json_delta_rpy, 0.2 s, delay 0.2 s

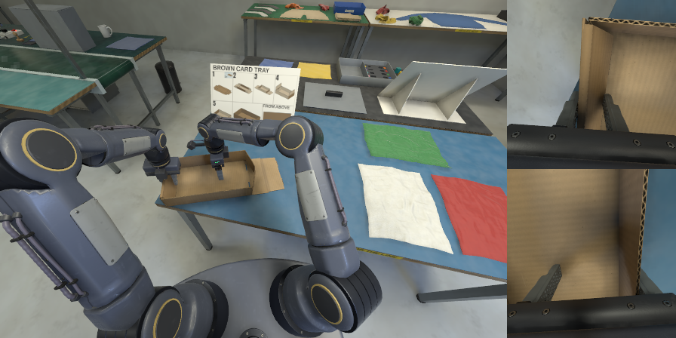R 548 71 15, 1 1 -100, 100 4 1, 88. L 490 268 31, 0 9 -100, 3 -100 -9, 33. Base. Camera 47 -9 625, 62 -8 -78, -13 -99 0

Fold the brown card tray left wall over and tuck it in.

{"left": {"position": {"x": -0.5, "y": 0.1, "z": -0.2}, "grip": 0.21}}
